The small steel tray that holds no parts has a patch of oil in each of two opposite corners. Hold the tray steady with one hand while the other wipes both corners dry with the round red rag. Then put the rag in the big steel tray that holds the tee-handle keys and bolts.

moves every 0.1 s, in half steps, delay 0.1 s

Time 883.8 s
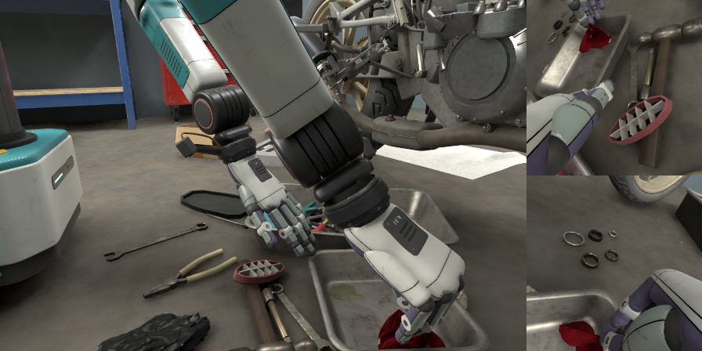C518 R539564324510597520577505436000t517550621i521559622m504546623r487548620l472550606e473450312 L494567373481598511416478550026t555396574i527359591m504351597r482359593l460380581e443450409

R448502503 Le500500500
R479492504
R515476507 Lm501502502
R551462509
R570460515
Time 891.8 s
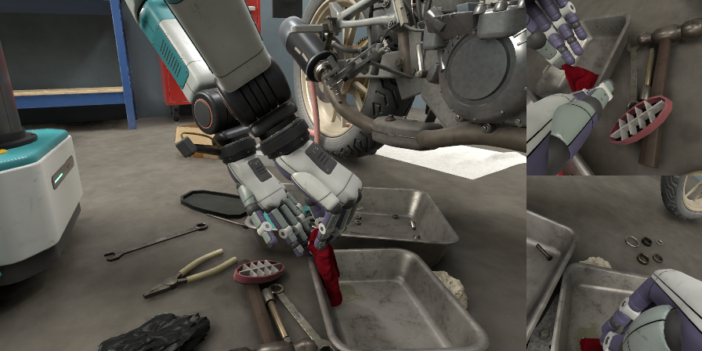C518 R522554353499598522589511456000t517550621i521559622m504546623r487548620l472550606e470447303 L494567373481598511416478550026t555396574i527359591m504351598r482359593l460380581e443451410

hold
hold
hold
R504522501
R506542501
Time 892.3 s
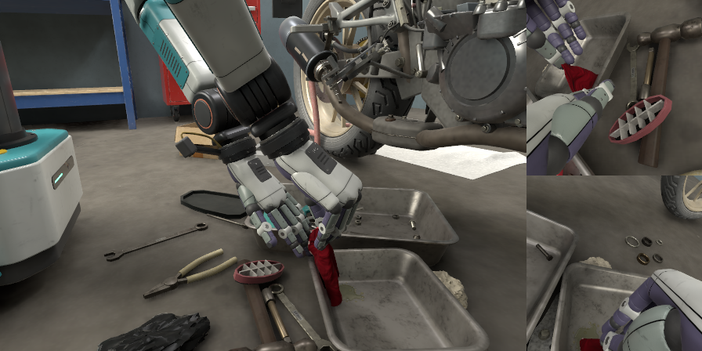C518 R522554353499598522589511456000t517550621i521559622m504546623r487548620l472550606e470447303 L494567373481598511416478550026t555396574i527359591m504351597r482359593l460380581e443451410

R505546503 Lm500501501
R509542504500500502500
R519538518
R531530529
R540522523
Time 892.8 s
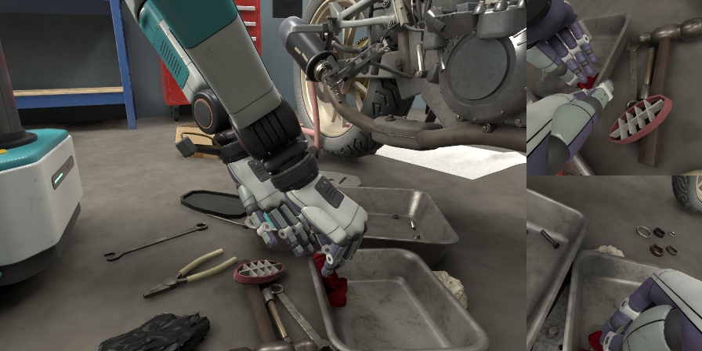C518 R526567356497597522589512456000t517550621i521559622m504546623r487548620l472550606e470453315 L494567373481597511416478550026t555396574i527359591m504350597r482359593l460380581e443451410

R551516511 Lm500501502
R554508505
R548494504
R523472497e518486475 Lm500502503
R496452491e507478420 Lm500503504
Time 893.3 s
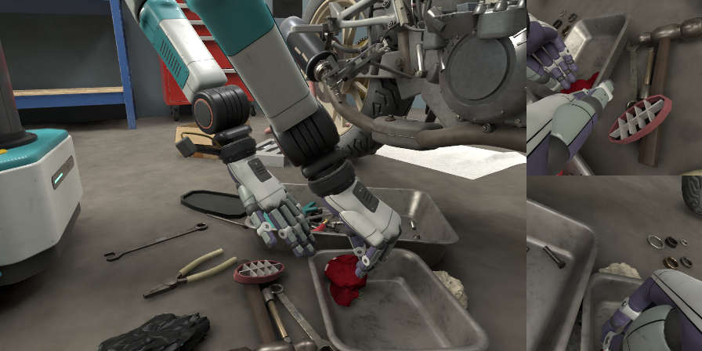C518 R539568359497597522589512456000t517550621i521559622m504546623r487548620l472550606e476454332 L494567373481597511416478550027t555396574i527359591m504350597r482359593l460380581e443451410

R466448478e492476396
R444450467e478474395 Le500500500
R433468461e469480414 Lm500503503
R435496461e467490444
R451524473e475506484 Lm500502502e500500502
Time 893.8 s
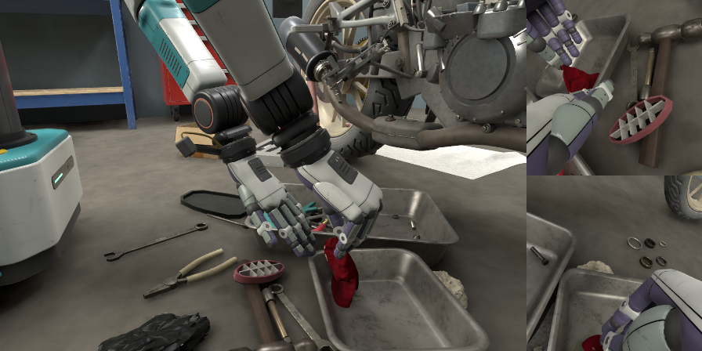C518 R526557351498598522589512456000t517550621i521559622m504546623r487548620l472550606e473448308 L494567373481598511416478550026t555396574i527359591m505351598r482359593l460380581e443450409

R480542488e485518521 Lm499500500
R512546501e500522547 Le503496497
R536538504
R552526505 Lm500501501
R554518505
